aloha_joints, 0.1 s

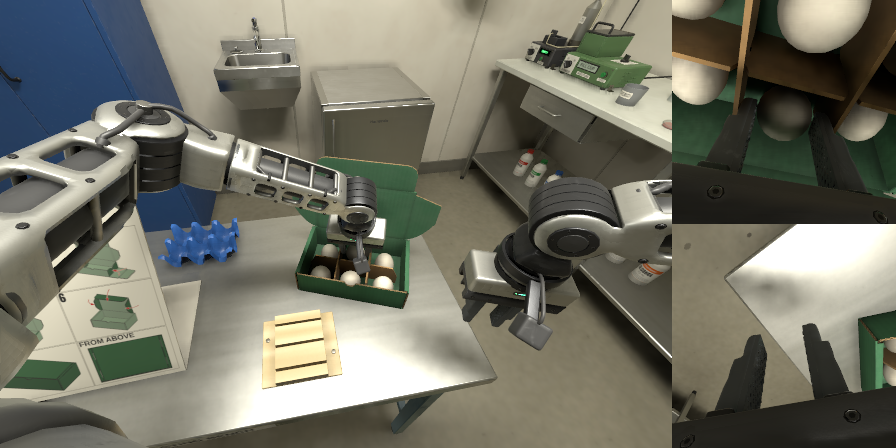R joints 103 40 -116 122 87 -70 75, 363 -138 142, 4 0 -100, -8 100 0, 30. L joints 84 21 -112 87 66 -62 83, 512 87 49, 31 3 -95, -11 99 0, 43. Torso joints 470. Base. Head 16 45. Camera 118 22 526, 68 19 -71, 27 -96 0
[1.471, 0.375, -1.960, 1.521, 1.150, -1.080, 1.441, 0.39, 1.792, 0.706, -2.018, 2.123, 1.520, -1.216, 1.317, 0.27, 0.470, 0.000, 0.000, 0.000, 0.275, 0.783]

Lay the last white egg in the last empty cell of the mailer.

[1.471, 0.376, -1.959, 1.523, 1.150, -1.080, 1.440, 0.37, 1.792, 0.706, -2.018, 2.122, 1.520, -1.216, 1.316, 0.27, 0.470, 0.000, 0.000, 0.000, 0.275, 0.783]
